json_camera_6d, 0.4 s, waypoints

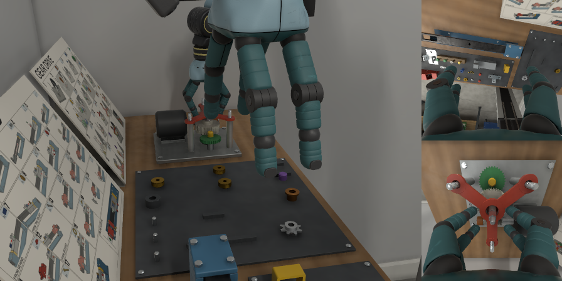R -11 -81 1059, 1 91 40, -98 8 -15, 47, tips 19 -31 131, 19 32 131, -19 30 131, -19 -30 131. L 38 -13 362, 2 92 39, -31 -37 88, 112, tips 19 66 131, 19 -66 131, -19 -66 131, -19 66 131. Base. Camera 1286, -2 -92 -39
{"right": {"position": [-0.011, -0.081, 1.059], "rotation": [0.176, 0.396, -0.901, -0.984, 0.084, -0.155], "gripper": 0.047, "thumb": [0.019, -0.031, 0.131], "index": [0.019, 0.032, 0.131], "middle": [-0.019, 0.030, 0.131], "ring": [-0.019, -0.030, 0.131]}, "left": {"position": [0.038, -0.013, 0.362], "rotation": [-0.952, 0.136, -0.276, -0.307, -0.367, 0.878], "gripper": 0.112, "thumb": [0.019, 0.066, 0.131], "index": [0.019, -0.066, 0.131], "middle": [-0.019, -0.066, 0.131], "ring": [-0.019, 0.066, 0.131]}, "base": [0.000, 0.000, 0.000]}

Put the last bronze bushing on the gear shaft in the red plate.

{"right": {"position": [-0.011, -0.100, 1.051], "rotation": [0.201, 0.393, -0.898, -0.979, 0.095, -0.178], "gripper": 0.046, "thumb": [0.019, -0.031, 0.131], "index": [0.019, 0.031, 0.131], "middle": [-0.019, 0.030, 0.131], "ring": [-0.019, -0.031, 0.131]}, "left": {"position": [0.038, -0.013, 0.362], "rotation": [-0.952, 0.136, -0.276, -0.307, -0.367, 0.878], "gripper": 0.112, "thumb": [0.019, 0.066, 0.131], "index": [0.019, -0.066, 0.131], "middle": [-0.019, -0.066, 0.131], "ring": [-0.019, 0.066, 0.131]}, "base": [0.000, 0.000, 0.000]}
